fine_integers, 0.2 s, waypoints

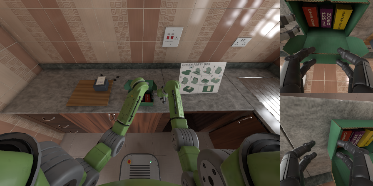R 592 -154 965, 34 23 -91, -8 97 22, 56, tips 18 -36 147, 18 36 146, -18 36 147, -18 -36 146. L 609 -5 1086, 68 -3 -73, 3 100 -1, 56, tips 18 36 147, 18 -37 147, -18 -36 147, -18 35 147. Base. Head 0 52. Camera 105 -1 1636, 62 0 -79, 0 -100 0
59229,-15408,96464,-538,27692,3216,5593,1840,-3613,14683,1842,3580,14595,-1842,3563,14663,-1842,-3582,14634,60893,-456,108568,355,23888,-227,5630,1822,3577,14661,1842,-3653,14707,-1842,-3581,14662,-1842,3544,14668,0,0,0,17,9065

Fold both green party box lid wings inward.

59207,-15432,95595,-554,27729,2952,5245,1840,-3594,14680,1842,3274,14795,-1842,3625,14713,-1842,-3571,14640,59671,609,109971,464,26964,-149,5564,1823,3551,14658,1842,-3678,14698,-1842,-3563,14673,-1842,3537,14696,5,-1,-2,20,9067
